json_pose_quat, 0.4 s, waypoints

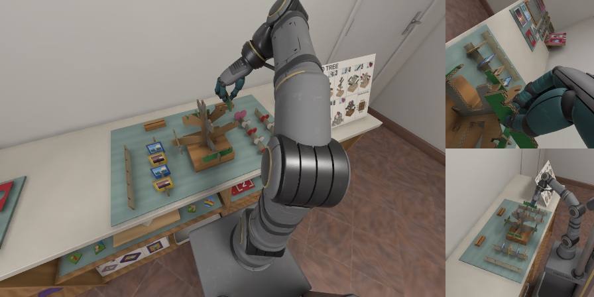R 383 -49 302, 27 -2 -96, 9 100 1, 2, tips 13 32 105, 18 47 105, 3 46 105. Base. Head -23 51. Camera 9 129 577, 58 -25 -78, -39 -92 0
{"arm": {"position": [0.383, -0.049, 0.302], "rotation": [0.135, 0.045, 0.990, -0.003], "gripper": 0.002, "thumb": [0.013, 0.032, 0.105], "index": [0.018, 0.047, 0.105], "middle": [0.003, 0.046, 0.105]}, "base": [0.000, 0.000, 0.000], "head": [-0.405, 0.888]}

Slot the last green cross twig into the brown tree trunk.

{"arm": {"position": [0.400, -0.102, 0.226], "rotation": [0.129, 0.023, 0.991, -0.003], "gripper": 0.000, "thumb": [0.013, 0.038, 0.103], "index": [0.018, 0.043, 0.104], "middle": [0.003, 0.044, 0.104]}, "head": [-0.403, 0.887]}
